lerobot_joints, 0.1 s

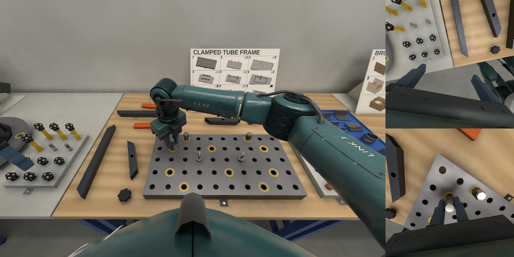R joints 80 -1 -88 71 -100 89 27, 467 76 923, 0 1 -100, 70 -71 0, 23. L joints 92 94 -79 119 -83 102 0, 320 431 1054, 0 0 -100, -44 -90 0, 110. Torso joints 420. Base. Head 0 45. Camera 111 0 1351, 71 0 -71, 0 -100 0
{"right_j1.pos": 79.8, "right_j2.pos": -1.0, "right_j3.pos": -87.9, "right_j4.pos": 70.9, "right_j5.pos": -100.3, "right_j6.pos": 88.5, "right_j7.pos": 27.2, "right_grip.pos": 21, "left_j1.pos": 92.1, "left_j2.pos": 94.3, "left_j3.pos": -78.9, "left_j4.pos": 119.0, "left_j5.pos": -83.5, "left_j6.pos": 101.6, "left_j7.pos": -0.4, "left_grip.pos": 100, "t1.pos": 420.4, "forward.pos": 0.0, "left.pos": 0.0, "turn_left.pos": 0.0, "pan.pos": 0.0, "tilt.pos": 45.0}

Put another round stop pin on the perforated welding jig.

{"right_j1.pos": 79.1, "right_j2.pos": -1.1, "right_j3.pos": -88.4, "right_j4.pos": 70.5, "right_j5.pos": -100.7, "right_j6.pos": 87.8, "right_j7.pos": 27.0, "right_grip.pos": 0, "left_j1.pos": 92.1, "left_j2.pos": 94.3, "left_j3.pos": -78.9, "left_j4.pos": 119.0, "left_j5.pos": -83.5, "left_j6.pos": 101.6, "left_j7.pos": -0.4, "left_grip.pos": 100, "t1.pos": 420.5, "forward.pos": -0.2, "left.pos": 0.1, "turn_left.pos": 0.0, "pan.pos": -0.1, "tilt.pos": 45.0}
